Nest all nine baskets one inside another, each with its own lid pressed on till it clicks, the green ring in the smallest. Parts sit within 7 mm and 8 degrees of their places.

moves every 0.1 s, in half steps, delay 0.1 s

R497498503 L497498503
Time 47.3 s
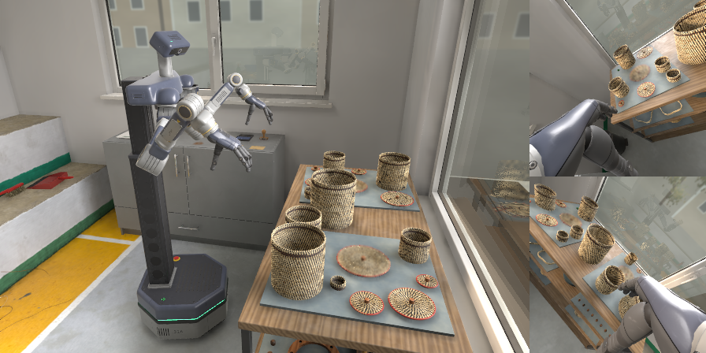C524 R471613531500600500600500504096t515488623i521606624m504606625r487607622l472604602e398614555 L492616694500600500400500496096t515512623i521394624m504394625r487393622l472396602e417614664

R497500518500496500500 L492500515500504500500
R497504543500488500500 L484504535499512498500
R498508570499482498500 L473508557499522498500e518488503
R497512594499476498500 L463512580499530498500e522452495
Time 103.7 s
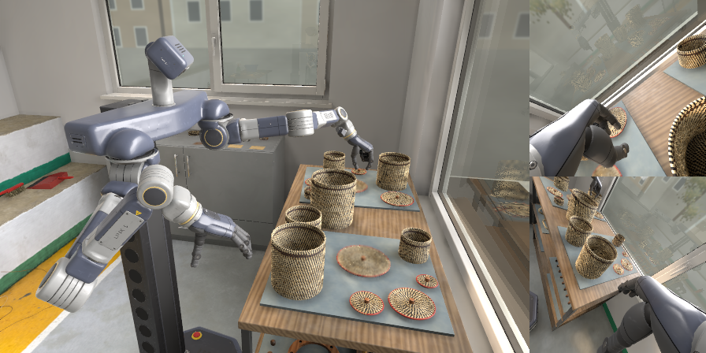C524 R469625420503600501594497534096t515488623i521606624m504606625r487607622l472604602e389629404 L606642595503600499404503529015t515475624i515432626m507457574r490460566l479461560e531582550

B500499426
B500499423
B500500422
B500500423
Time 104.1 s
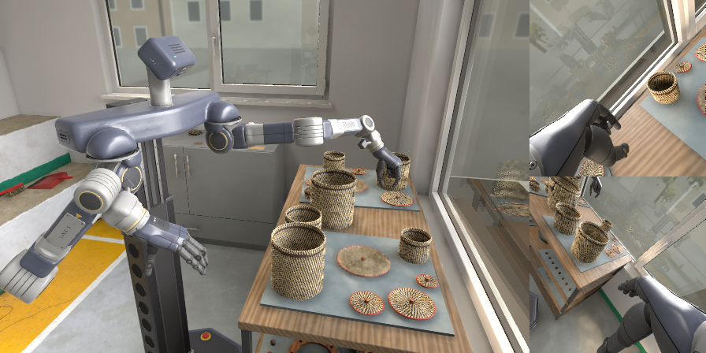C524 R444625411503600501599497511096t515488623i521606624m504606625r487607622l472604602e363629413 L618642549503600498414503551015t515475624i515432626m507457574r490460566l479461560e535582523

B500500426
B500500431
B500500437
B500500444
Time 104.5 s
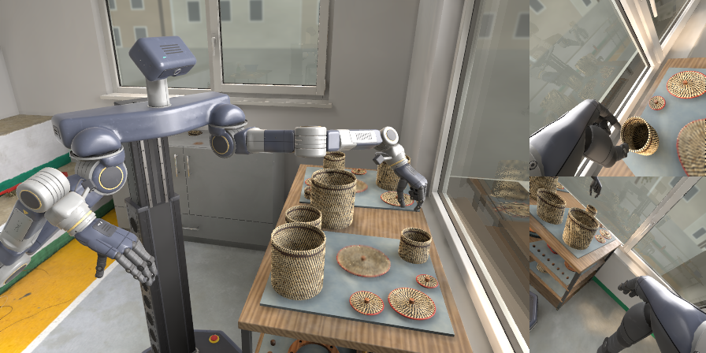C524 R420625407504600500599497490096t515488623i521606624m504606625r487607622l472604602e341629427 L619642506502600498427503568015t515475624i515432626m507457574r490460566l479461560e532582498

B500500453
B500500463
B501500473
B500500484
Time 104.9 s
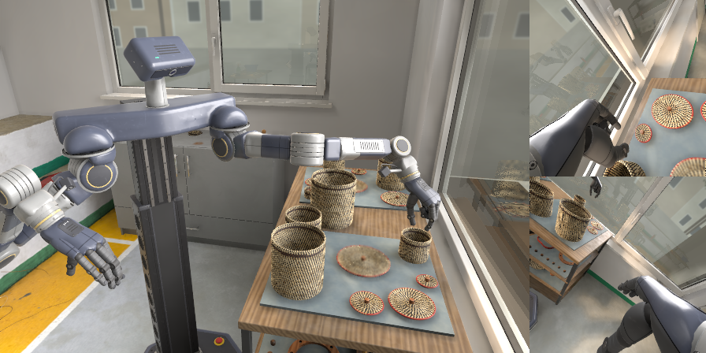C524 R406625408504600499597496478096t515488623i521606624m504606625r487607622l472604602e331629437 L616642482502600497435503576015t515475624i515432626m507457574r490460566l479461560e528582484

hold
hold
hold
hold
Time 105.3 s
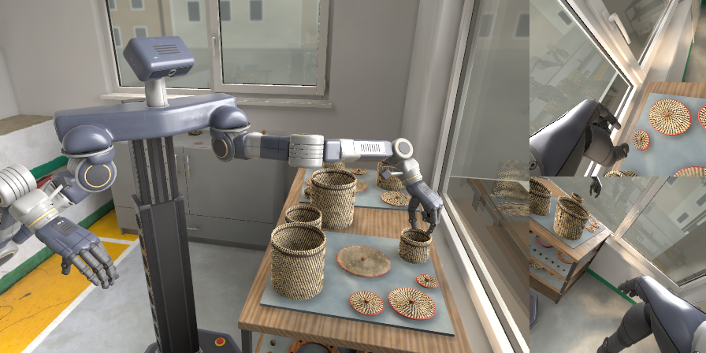C524 R406625408503600499597497477096t515488623i521606624m504606625r487607622l472604602e330629438 L616642480502600497436503577015t515475624i515432626m507457574r490460566l479461560e528582483

hold
L503518498500492500500
L511542495500484500500
L520566490500476500500
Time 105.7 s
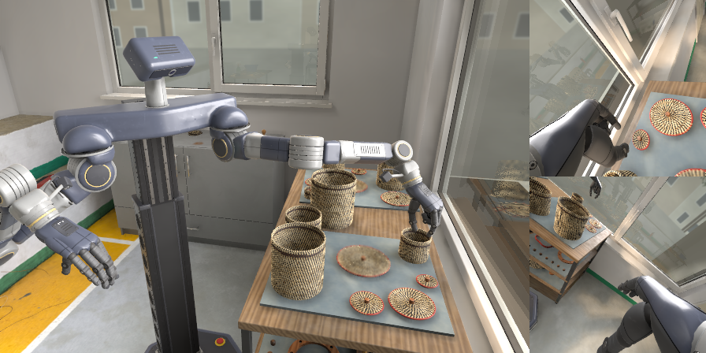C524 R405625408503600499597497477096t515488623i521606624m504606625r487607622l472604602e330629438 L617647480502600497431503573015t515475624i515432626m507457574r490460566l479461560e528585482

L526582488500470500500e497548495
L528588487499468498500e496552498
L526582488501468497500e500556500
L520566490501474497500e502546503
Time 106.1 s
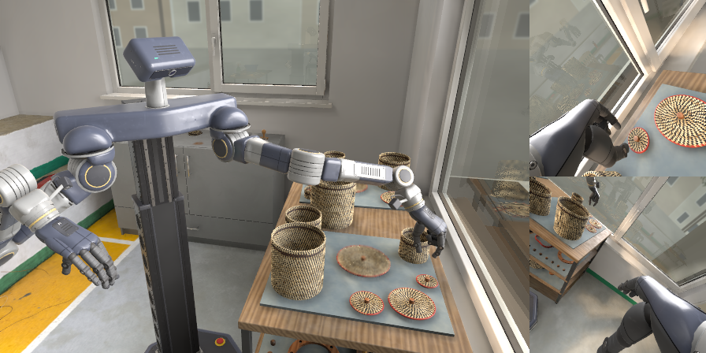C524 R406625408503600499597497477096t515488623i521606624m504606625r487607622l472604602e330629437 L623665477502600498417503555015t515475624i515432626m507457574r490460566l479461560e528596482

L515548493499482498500
L506524499499490498500
L501506502
hold
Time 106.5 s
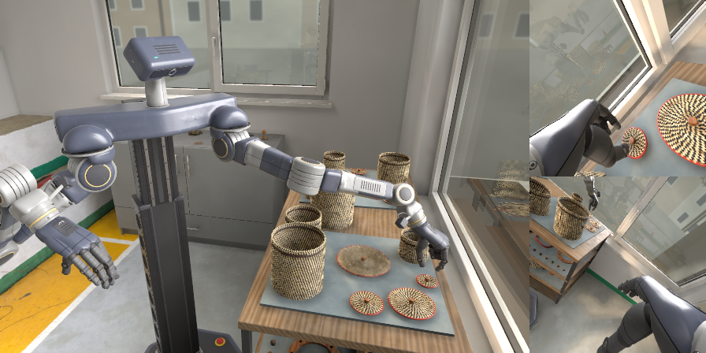C524 R406625408503600499597497477096t515488623i521606624m504606625r487607622l472604602e330629438 L625672475503600498412504548015t515475624i515432626m507457574r490460566l479461560e528601483

hold
hold
L498514501
L500528500t500495500i500505500
L501534502i500506500
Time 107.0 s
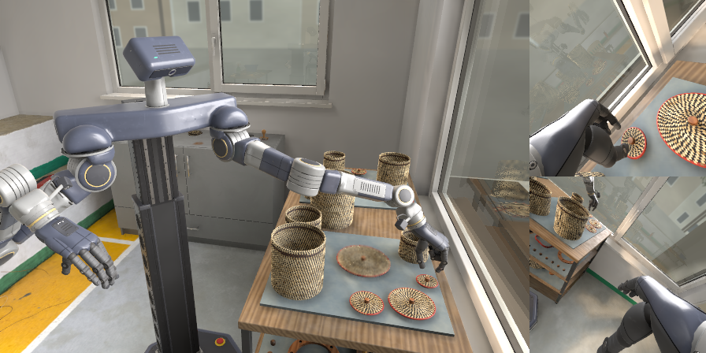C524 R405625408503600499597497477096t515488623i521606624m504606625r487607622l472604602e330629438 L625675475503600498412504548014t515474624i515432626m507457574r490460566l479461560e529603484

L501532502t500495500i500506500
L498530501t499496500i500506500
L497526502t500496500i501506500
Lt500496500i501506500
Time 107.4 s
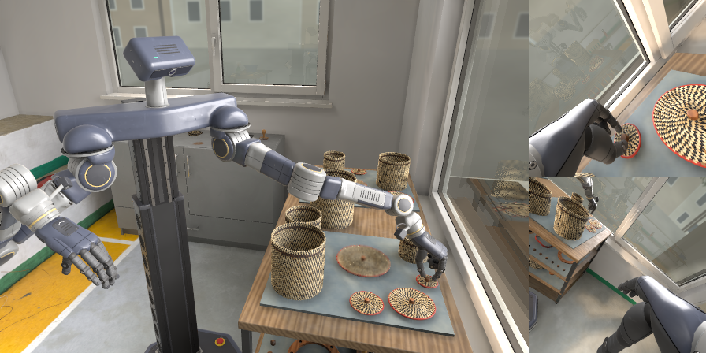C524 R406625408503600499597497477096t515488623i521606624m504606625r487607622l472604602e330629438 L625682475503600498412504548005t515468624i516440626m507457574r490460566l479461560e529607486

L498502501t500496500i501506500
L498502501t500499500i500503499
Lt501494498i501507497m500500499l500500499
Lt501489496i502512495m500500497r500500497l500500498
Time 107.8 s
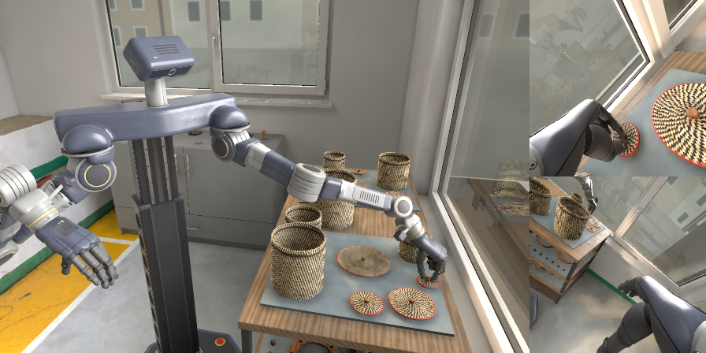C524 R405625408503600499597497477096t515488623i521606624m504606625r487607622l472604602e330629438 L625682475503600498412504548003t515467625i516442626m507457574r490460566l479461559e529607486

Lt502485495i503515494l501500497
Lm500500497r500500497
Lm500500497r500500497l501499497
L497496502m500500497r500500497
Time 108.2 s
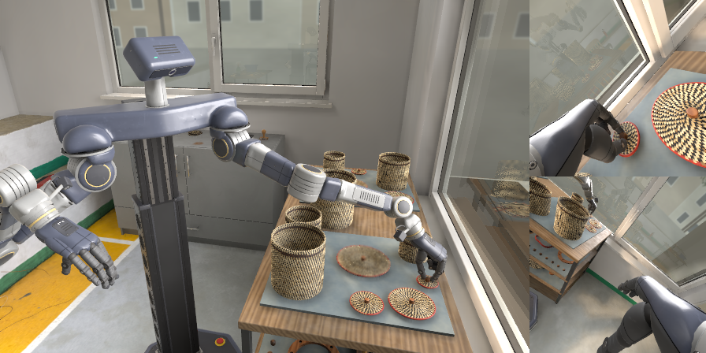C524 R406625408503600499597497477096t515488623i521606624m504606625r487607622l472604602e330629438 L625682475503600498412504548001t515466624i517443625m507456570r490460562l479461556e529607486

L492478505m500500497l500500498
L484454508i501514495m500500497r500500497l500500498e487466475
L468430513e473448460
L452418518m500500497r500499497l500499498e461442453
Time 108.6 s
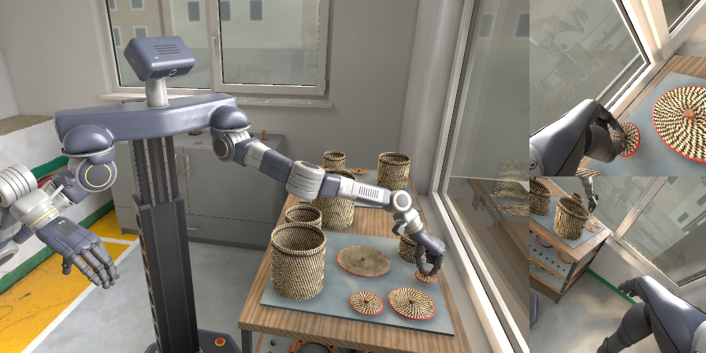C524 R406625408503600499597497477096t515488623i521606624m504606625r487607622l472604602e330629438 L622674477504600498412504548001t515466624i516443625m507456567r490460559l479460554e526600480

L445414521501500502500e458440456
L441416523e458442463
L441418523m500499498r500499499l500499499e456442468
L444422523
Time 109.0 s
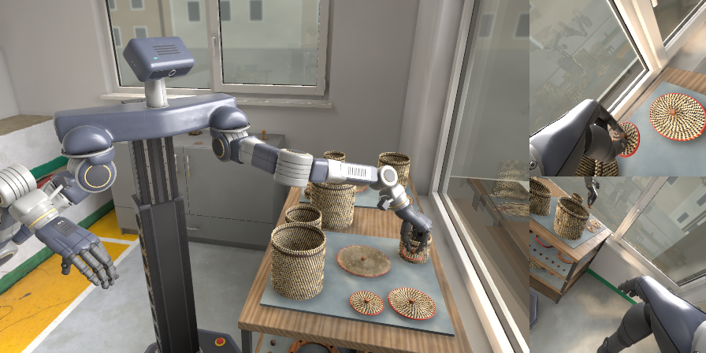C524 R405625408503600499597497477096t515488623i521606624m504606625r487607622l472604602e330629438 L609656481504600498412504548001t515466624i516444626m507456564r490459557l478459552e516587472

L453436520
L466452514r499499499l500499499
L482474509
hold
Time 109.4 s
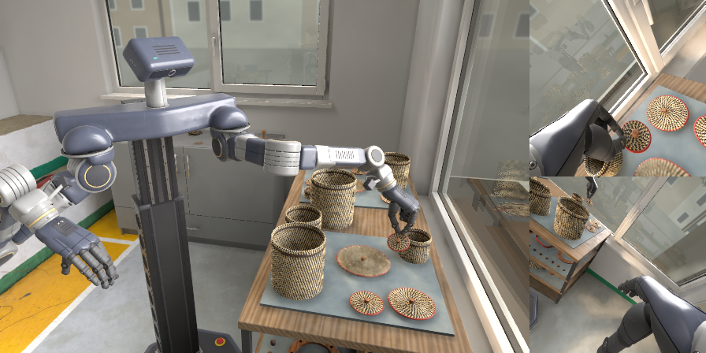C524 R405625408503600499597497477096t515488623i521606624m504606625r487607622l472604602e330629438 L602645484503600498412504548000t516460623i517450624m507455563r490458556l478458551e511581469

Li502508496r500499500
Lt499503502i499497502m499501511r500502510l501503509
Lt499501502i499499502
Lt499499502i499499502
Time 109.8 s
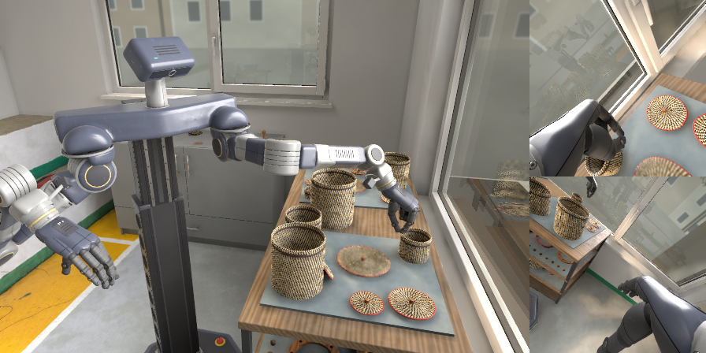C524 R406625408503600499597497477096t515488623i521606624m504606625r487607622l472604602e330629438 L602645484503600499412503548000t515462624i516448625m506457571r490460563l479461557e511581469

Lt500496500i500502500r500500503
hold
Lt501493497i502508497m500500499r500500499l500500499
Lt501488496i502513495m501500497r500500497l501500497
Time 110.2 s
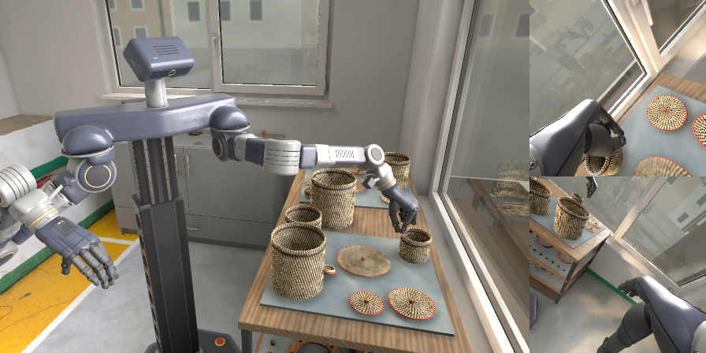C524 R405625408503600499597497477096t515488623i521606624m504606625r487607622l472604602e330629438 L602645484503600499412503548000t515460624i517448626m506456574r490460566l479461560e511581469

Lt501495498i501506498
L497500502t500496499i500504499m500500497
L480510506498504504500t500507501i499493502m500500499
L462522507494510509500t500526502i498473503m500500502r500500502l500500501
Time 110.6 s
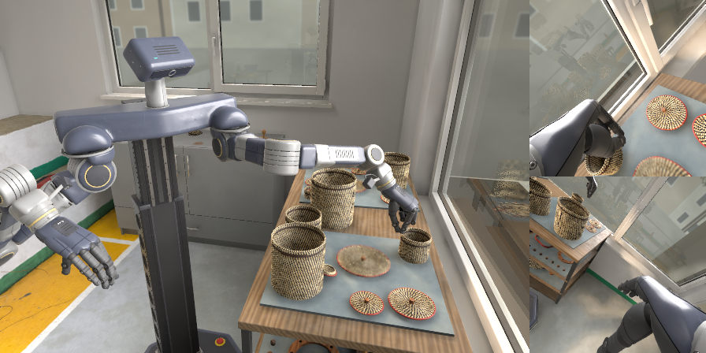C524 R406625408503600499597497477096t515488623i521606624m504606625r487607622l472604602e330629438 L600646484502600498413502549000t515461624i516448626m506456571r490460563l479461557e511581469

L451528509490512511500t501537500i498461500m500500504l500500502
L446532512491512513500t500533499i499470499
L444534512492512514500t500519498i500479496r500500502l500500502e504500502
L444532512492514514500r500500501l500500501e508500505
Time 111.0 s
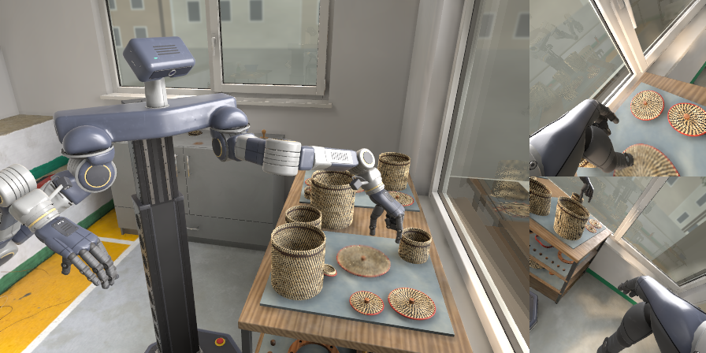C524 R405625408503600499597497477096t515488623i521606624m504606625r487607622l472604602e330629438 L588653486492599492418498557048t515497625i515412626m506456574r490460565l479461559e511581469

L444532509491514513500i500495499e508500505
L444534509490514514500
L443534510490514514500
L445532511492512514500
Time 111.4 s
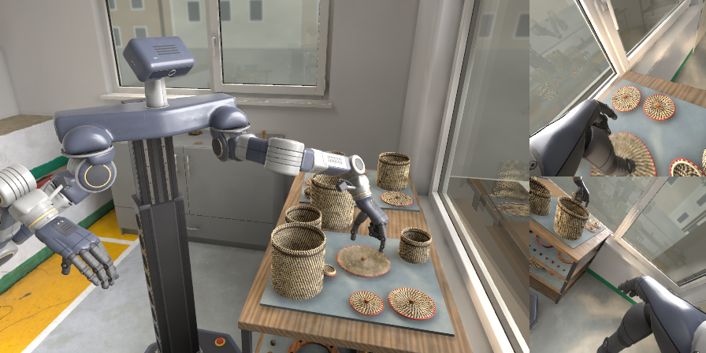C524 R405625408503600499597497477096t515488623i521606624m504606625r487607622l472604602e330629438 L576661487482597487424495565053t515499624i515407625m506456574r490460566l479461560e513582470

L451528509493510511500
L460522508494510509500
L464518506495508508500e508504505
L465516505
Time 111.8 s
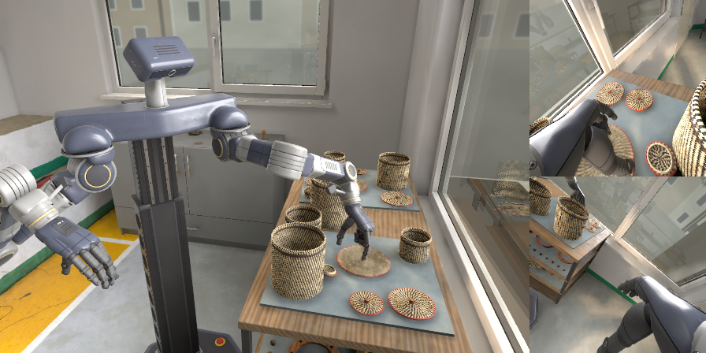C524 R405625408503600499597497477096t515488623i521606624m504606625r487607622l472604602e330629438 L566666489474595484430492571053t515499624i515407625m506456574r490460566l479461560e515584471

L465516505
L465516505
L464514503
L464514503
